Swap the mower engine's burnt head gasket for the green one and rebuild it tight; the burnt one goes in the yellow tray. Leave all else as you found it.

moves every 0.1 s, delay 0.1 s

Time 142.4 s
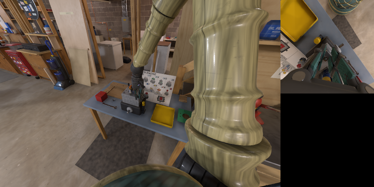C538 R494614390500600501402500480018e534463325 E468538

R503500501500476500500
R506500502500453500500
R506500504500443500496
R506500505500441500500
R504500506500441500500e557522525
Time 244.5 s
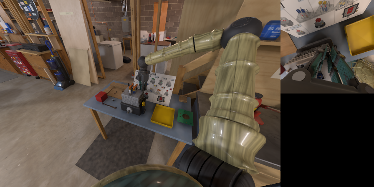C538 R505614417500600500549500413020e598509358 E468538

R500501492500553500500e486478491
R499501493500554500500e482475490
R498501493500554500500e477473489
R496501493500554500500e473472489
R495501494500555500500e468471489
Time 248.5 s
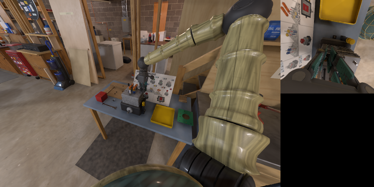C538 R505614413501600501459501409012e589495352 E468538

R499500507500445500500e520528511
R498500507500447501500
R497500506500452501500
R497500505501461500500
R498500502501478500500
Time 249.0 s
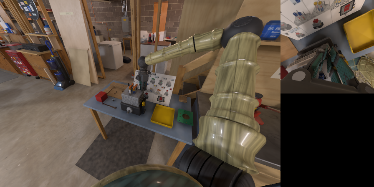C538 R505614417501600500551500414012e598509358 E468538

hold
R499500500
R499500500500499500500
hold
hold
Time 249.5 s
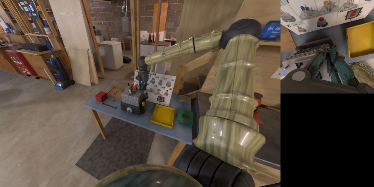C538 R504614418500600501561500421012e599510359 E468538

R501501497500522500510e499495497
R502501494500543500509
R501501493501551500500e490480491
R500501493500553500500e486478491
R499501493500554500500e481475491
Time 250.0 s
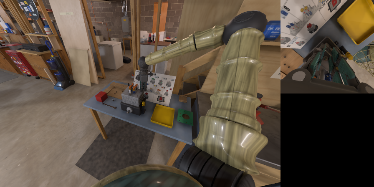C538 R505614416500600501514501401021e597505356 E468538

R497501493500554499500e476473490
R495501493500554500500e471472490
R494501494500555500500e467471489
R494501496500554500500e464472489
R494500498500547500500e465476490
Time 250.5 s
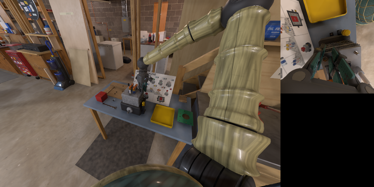C538 R503614412500600501416500445021e583490351 E468538

R494500499500537500488e471482492
R497500500500519500500e484491496
R500500500500497500500
R503500501500471500500e523515508
R505500502500451500500
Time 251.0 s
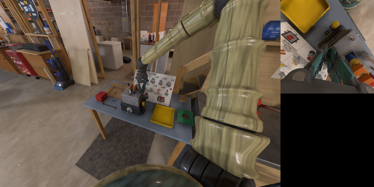C538 R502614411501600500403501476012e572483347 E468538

R506500504500443500497e540530513
R505500505500442500497e537533513
R503500506500444500505e531531512
R501501507500445500500e525529512
R500501507500446500500e521528511
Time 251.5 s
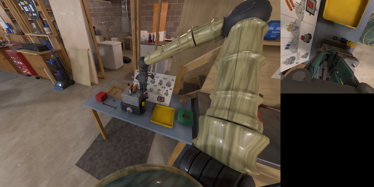C538 R505614414501600501462501408012e591498353 E468538

R498501507500446501500e517526510
R497501506500450501500e513523509
R497501505501457500510e509519508
R498500501501487500509
R500500497500525500500
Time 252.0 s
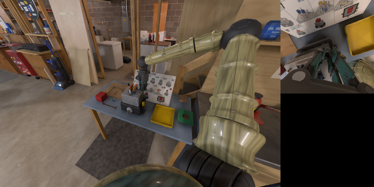C538 R504614417500600501554501416022e599510358 E468538

R501499493500546500500e491482492
R501499492500551500500e489479490
R500499493500548500500e487478491
R500499495500537500500e487482493
R499500497500523500488e491489496
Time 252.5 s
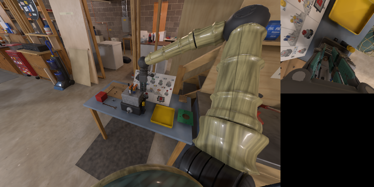C538 R505614414500600500476500403021e594502355 E468538

hold
R500499501500493500500
R500499503500471500500
R500498506500454500500e516522508
R499497506500448500497e517525510
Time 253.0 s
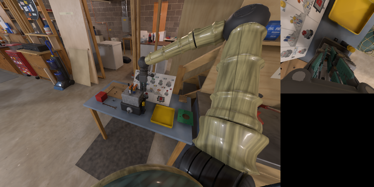C538 R505614415500600500491500400012e594501354 E468538

R498497506501448500497e514523509
R496497506501450500497e510520508
R496498505500453500497e508518507
R497499503500469501497
R499500501500488501497
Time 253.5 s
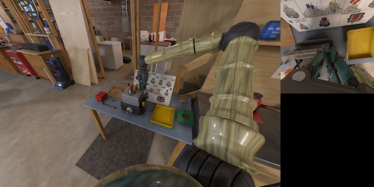C538 R504613418501600501573500432012e600513359 E468538

R499499499500498500497
R499499499500501500497
R499499500500501500497
R500491500500500500497
R500480500501500500497
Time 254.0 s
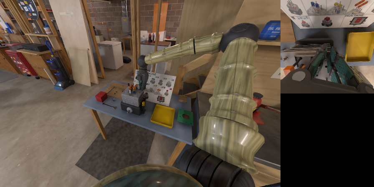C538 R504613418500600500576500435012e601514360 E468538

R499473499501500500505
R499472499
R497469500499504500500e500491494
R493467500499509500500e495488495
R482470500500520499500e481479496
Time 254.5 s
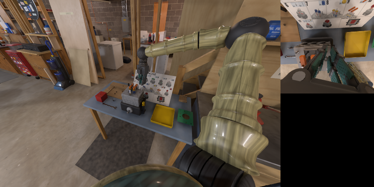C538 R503598418500600500574501432012e602509356 E468538

R470477500500534499500e465472498
R464488501500542500500e458472499
R465495501500544500500e458475499
R468499501500544500500e457477499
R467500502500544500500e455478498
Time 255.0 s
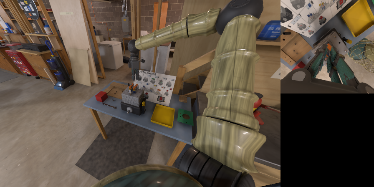C538 R487589419501600500513500401012e584496355 E468538

R463503502500545500500e452480497
R462509501501545500500e449483497
R464517501501545500500
R467524501500544501500
R469528501501545501500
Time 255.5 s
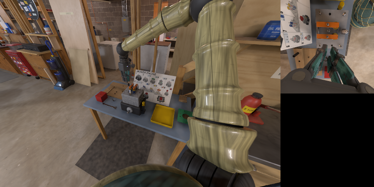C538 R467595420501600500434500425012e556486354 E468538

R471530501501544500500e448498498
R471537501501538500500e450506503
R472545501500532501500
R475552501500528501500
R479555501501526500500
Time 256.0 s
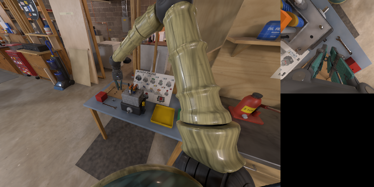C538 R451616420500600500401500488012e527487355 E468538

R482556500501523500500e458526510
R484557500501521500500e463530512
R486558501501520501500
R487558501501518501500
R491550500500512500500
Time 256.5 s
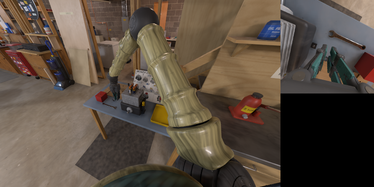C538 R442648421500600500405500530012e503502360 E468538

R496539500500505500500
R500522500
R501508500
R500500499
hold
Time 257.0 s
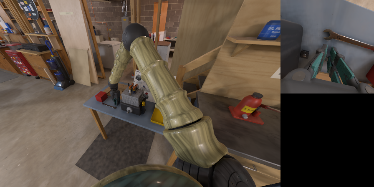C538 R440662421500600500407500538012e495513364 E468538

hold
R500501500
R500503500
R500504500
R500504500
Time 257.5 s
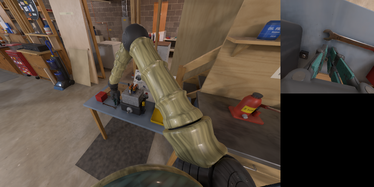C538 R440663421500600500407500537012e494514364 E468538

R500504499
R500500500
hold
R500500500
hold
hold
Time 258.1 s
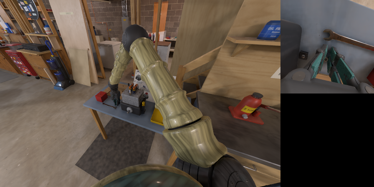C538 R440664421500600500407500537012e494515364 E468538

hold
R500500500500500500510
R500500499500500500509
hold
hold
R500500500
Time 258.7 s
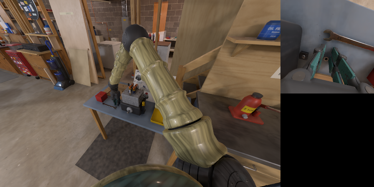C538 R440664421500600500407500537021e494514364 E468538

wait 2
R500482500
R501462500
R506448498501495500500
R511445496500489500500
R513444497499487500500e534466488
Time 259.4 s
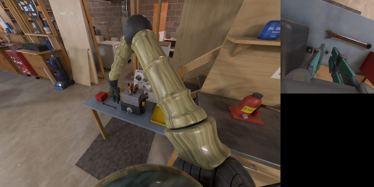C538 R441653421500600500407500537021e499505360 E468538

R514444498499486500500e536469488
R515443498500486499500e535470486
R515443496500486499500e535472486
R519445495500483500500
R526449495499479500500
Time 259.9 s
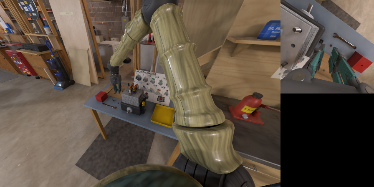C538 R448622419500600501401500512021e517487352 E468538

R531453494499472499500
R534457494500464499500e560489494
R538463492500460500500
R543470492499459500500
R545483492499457499500
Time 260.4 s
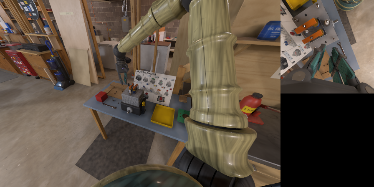C538 R464596416500600502408500460021e548479347 E468538

R543497492500458499500e561516503
R534510493500467499500e549518506
R524517495499477500500e531516507
R511521498499488499500e512511507
R502521499500496499500
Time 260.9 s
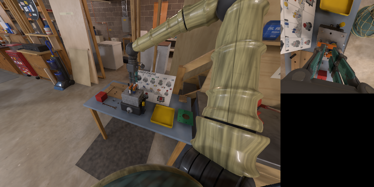C538 R486593412499600501459500409021e576485348 E468538

R499512499
R500503499500501500479
hold
hold
hold
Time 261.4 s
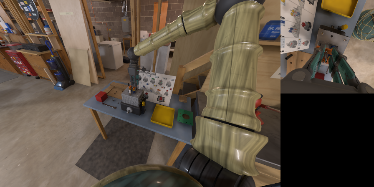C538 R487599412500600501462500408021e576487350 E468538

hold
hold
hold
hold
hold
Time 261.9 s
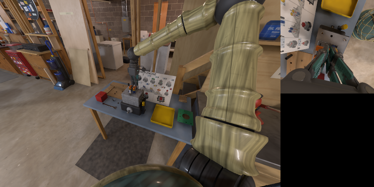C538 R487599412500600501462500408005e576487350 E468538

hold
R500494500
R500487500
R499476500
R499467499
R499463499
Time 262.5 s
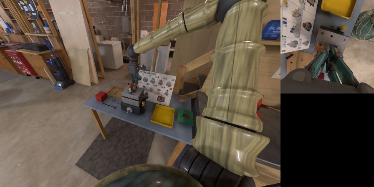C538 R488595411500600499462500408005e577486348 E468538

R499460500e508493490
R497462501
R494466505
R483475515
R472485527
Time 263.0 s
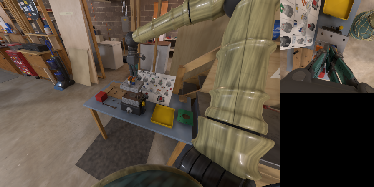C538 R486577414501600500462501408005e577482344 E468538

R467493534500500501500e466511522
R466496535
R468496535
R467497533500500501500
R467505532
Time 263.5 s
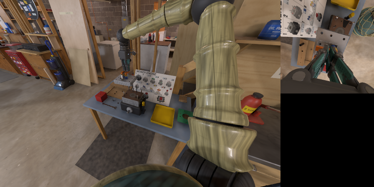C538 R468576433500600499462500408005e558487354 E468538

R470515530
R476526525e474526521
R482533519e480527520
R488539513500500502500e485524517
R490541509e488522515
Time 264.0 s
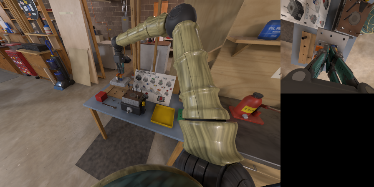C538 R454591447500600499462499408005e539499366 E468538

R492542506
R494540505
R497533503
R499524501
R500518499
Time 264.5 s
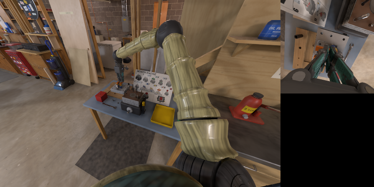C538 R451615450499600499462499408005e532511372 E468538

R500516498
R500516499
R500516499e499511507
R501517498e501513508
R500516498e500511506
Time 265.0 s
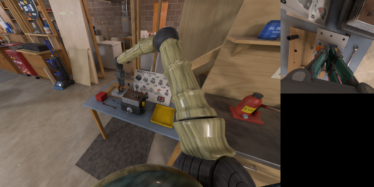C538 R451627451500600499462499407005e530517376 E468538

R500516498
R500514499
R500506499
hold
R500494498
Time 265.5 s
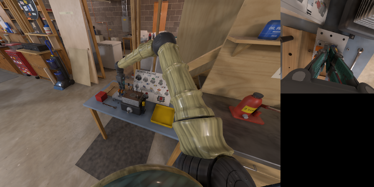C538 R451636451499600499462499407005e529522378 E468538

hold
hold
hold
R500494498
hold
hold
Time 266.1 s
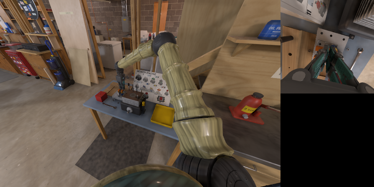C538 R451636451499600499462499407005e529522378 E468538

hold
hold
R500496499
R499498498
R499499498
R500499499
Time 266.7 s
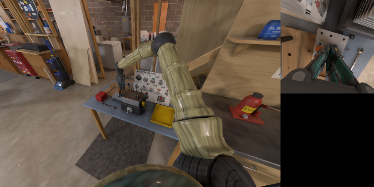C538 R451637450499600499462499407005e529522378 E468538

R500498499
R500500499
R500502499
R500495499
hold
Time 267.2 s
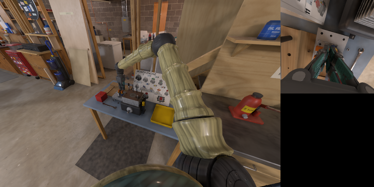C538 R451638451499600499462499408005e529523379 E468538

hold
hold
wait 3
R500500499500500500514
hold
hold
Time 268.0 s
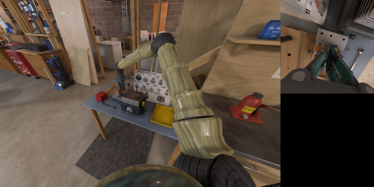C538 R451638451499600499462499407006e529522378 E468538

hold
hold
hold
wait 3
R500500500
hold
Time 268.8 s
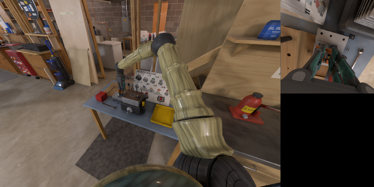C538 R451638451499600499462499407020e529523378 E468538

hold
R500482498500500500496
R503464495500497500500
R509454486500486500500
R516454477500475500500e535473489
R520455473500470500500e542475488
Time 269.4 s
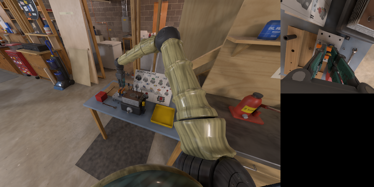C538 R452628449499600499466499406016e534515375 E468538

R522457471500468500500e543477486
R523462467499465499500e544482486
R525467464499463499500e547486487
R526477465500463500500e546492488
R526487465500462500500e545498490
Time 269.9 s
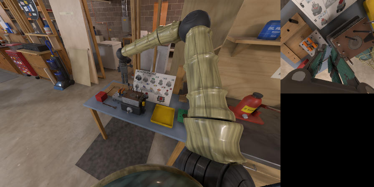C538 R465603432500600500532500405016e558503368 E468538

R526495464499461499500e545504492
R526499463499460499500e545508493
R524507467500465500500e538512495
R518514475500473500500e528513498
R510522486499484499500
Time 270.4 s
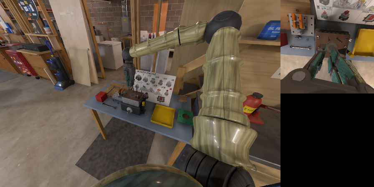C538 R478600414500600501583500445016e583505363 E468538

R502527495
R499529499
R500529499
R501529499e497511508
R500527500e498512508
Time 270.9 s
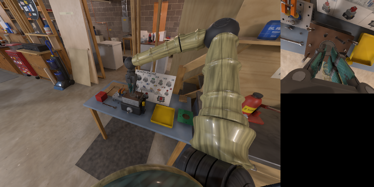C538 R482615409501600500593499462016e584510365 E468538

R500516500
R499504499
R499499498
hold
hold
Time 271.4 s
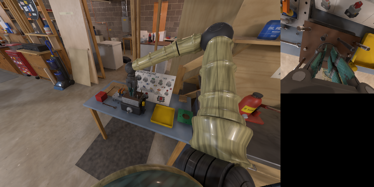C538 R482622409501600500593499462016e583513368 E468538

R500501500
R500503499
R500504499
R500500499
hold
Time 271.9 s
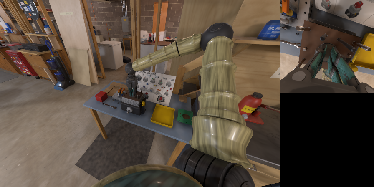C538 R482623409501600500593500462016e583513368 E468538

R499500500
hold
hold
hold
R500500499501500501500
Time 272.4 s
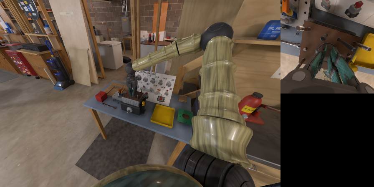C538 R482623409501600500592499462016e582513368 E468538

R500501498
R499501496
R498501496
R498501495
R498501495
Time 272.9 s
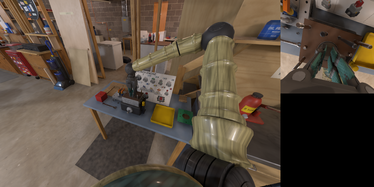C538 R482623408500600501593500462016e583513367 E468538

hold
hold
R499500498
R499498497501500500500
R494493484507500497500
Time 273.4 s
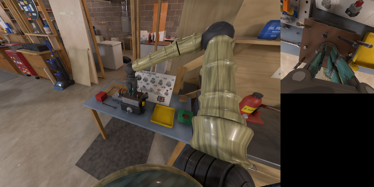C538 R482623407500600502592501462016e583512367 E468538

R487487470515500494500e474464485
R482490458520500491500e456454482
R482499460524500489500e446462486
R484508473526500488500e440472489
R489513483526500489500e432480490
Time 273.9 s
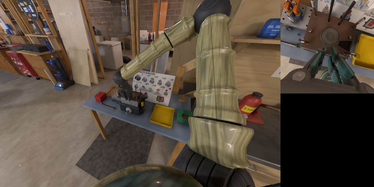C538 R474621392514592537593501462016e561495359 E468538

R496512489526500490500e425486490
R502514492525501490500e419496492
R501518497524501490500e416509495
R498518501523500490500e420518497
R499512502515500493500e449516499
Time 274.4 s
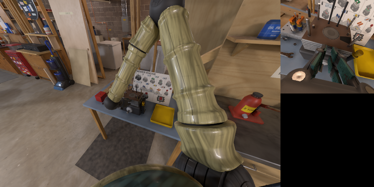C538 R474630388530560574593501462016e522490356 E468538

R503504503
R504500504501500500500
hold
R500500501
hold
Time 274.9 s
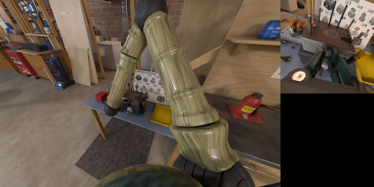C538 R474632390531552579593501463016e509494356 E468538

hold
R501498501
R501495501
R501493501
R501493502
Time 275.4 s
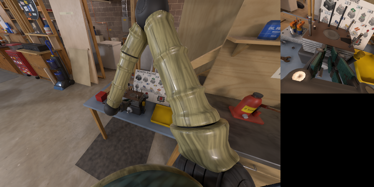C538 R474631389531552579593501463016e509493355 E468538

R500494502
R500494502
R501494501
R501494501
R500494501
